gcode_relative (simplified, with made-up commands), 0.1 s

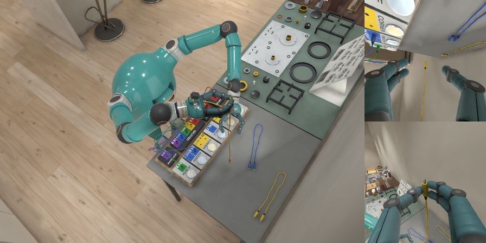R 637 -88 670, 64 76 -9, 77 -64 2, 6, tips 0 -12 145, 12 11 146, -12 12 146. L 573 43 148, 42 -73 -54, 87 50 -1, 67, tips 0 43 145, 12 -42 146, -12 -42 146. Base. Camera 915 -516 1475, -39 30 -87, 77 62 -13

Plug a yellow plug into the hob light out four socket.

T1 G91 G1 X0.0 Y0.0 Z0.0 A0.0 B0.0 C0.0 S0.0
T2 G91 G1 X9.0 Y-15.5 Z-3.1 A0.2 B-0.5 C-0.1 S44.3
T2 M100 (thumb) 0.0 -1.2 0.0
T2 M100 (index) 0.0 1.0 0.0
T2 M100 (middle) 0.0 1.0 0.0
